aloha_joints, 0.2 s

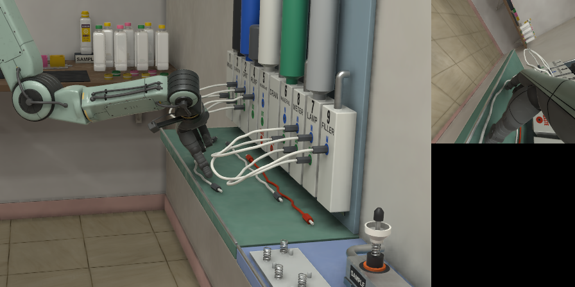R joints 24 18 85 43 -95 -111, 615 -83 28, 39 -1 -92, 6 100 2, 83, tips 20 -13 147, 20 125 148, 8 52 89, -13 48 79. Torso joints 689. Camera 159 -1747 552, 27 93 -26, 96 -28 2
[0.422, 0.309, 1.478, 0.758, -1.658, -1.946, 0.72, 0.020, -0.013, 0.147, 0.020, 0.125, 0.148, 0.008, 0.052, 0.089, -0.013, 0.048, 0.079, 0.689]

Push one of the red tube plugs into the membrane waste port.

[0.418, 0.382, 1.380, 0.775, -1.600, -1.989, 0.72, 0.020, -0.013, 0.147, 0.020, 0.124, 0.149, 0.008, 0.053, 0.090, -0.013, 0.049, 0.080, 0.689]
